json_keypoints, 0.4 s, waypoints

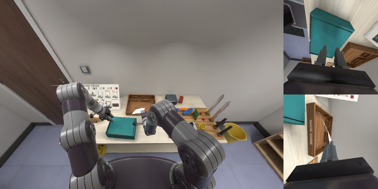R 508 -6 220, 89 19 -42, 37 25 90, 0. L 466 259 184, 6 -38 -92, 100 9 3, 28. Base. Camera 42 2 899, 71 0 -71, 0 -100 0
{"right": {"points": [401.6, -29.6, 270.5, 504.5, -9.0, 211.3, 511.9, -3.9, 229.4]}, "left": {"points": [458.0, 303.9, 294.5, 489.6, 260.6, 184.5, 441.8, 256.5, 182.9]}, "base": [0.0, 0.0, 0.000]}

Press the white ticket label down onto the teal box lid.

{"right": {"points": [328.9, 66.5, 250.0, 415.9, 127.0, 192.8, 419.1, 136.0, 210.8]}, "left": {"points": [458.5, 304.6, 294.7, 490.3, 261.2, 184.8, 442.6, 257.0, 183.1]}}
